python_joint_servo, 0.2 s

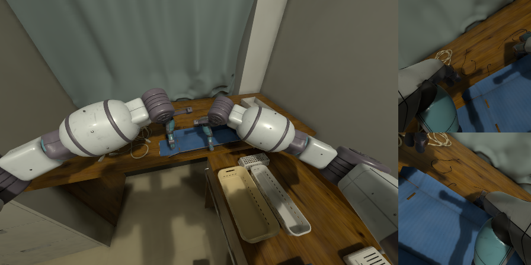R joints 86 42 -60 110 43 -82 51, 753 -124 121, -6 0 -100, 99 12 -6, 119, tips 21 -43 131, 30 159 131, 6 159 133. L joints 99 36 -71 114 40 -96 78, 738 57 184, 0 -1 -100, -98 -18 0, 119, tips 21 27 145, 30 -143 146, 6 -143 146. Torso joints 410. Base. Head -9 40. Camera 230 -13 610, 76 -11 -64, -15 -99 0
right.servo_j([1.496, 0.739, -1.039, 1.923, 0.749, -1.429, 0.886])
right.gripper.move(0.119)
right.move_thumb(0.021, -0.043, 0.131)
right.move_index(0.030, 0.159, 0.131)
right.move_middle(0.006, 0.159, 0.133)
left.servo_j([1.730, 0.626, -1.243, 1.983, 0.706, -1.673, 1.361])
left.gripper.move(0.119)
left.move_thumb(0.021, 0.027, 0.145)
left.move_index(0.030, -0.143, 0.146)
left.move_middle(0.006, -0.143, 0.146)
torso.move(0.410)
base.move(0.000, 0.000, 0.000)
head.move(-0.148, 0.699)

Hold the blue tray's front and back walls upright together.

right.servo_j([1.493, 0.735, -1.043, 1.914, 0.747, -1.428, 0.884])
right.move_thumb(0.021, -0.038, 0.135)
right.move_index(0.030, 0.156, 0.134)
right.move_middle(0.006, 0.156, 0.134)
left.servo_j([1.729, 0.626, -1.243, 1.981, 0.706, -1.672, 1.361])
left.move_thumb(0.021, 0.026, 0.144)
